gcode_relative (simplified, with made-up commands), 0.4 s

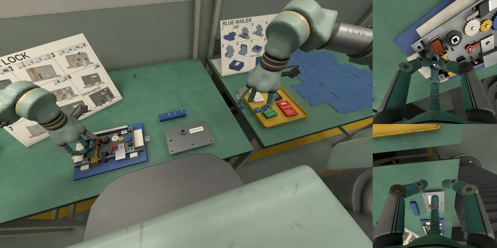R 352 -331 169, 0 0 -100, -81 59 0, 35, tips 0 -26 147, 22 13 147, -22 13 147. L 427 266 48, -3 0 -100, -2 -100 0, 15, tips 0 15 146, 14 -8 147, -13 -8 146. Base. Camera 94 -21 537, 54 -17 -82, -29 -96 0

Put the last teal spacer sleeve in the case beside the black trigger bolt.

T2 G91 G1 X0.0 Y0.0 Z8.6 A0.0 B0.0 C0.0 S17.3
T2 M100 (thumb) 0.0 1.1 0.0
T2 M100 (middle) -0.9 -0.1 0.0
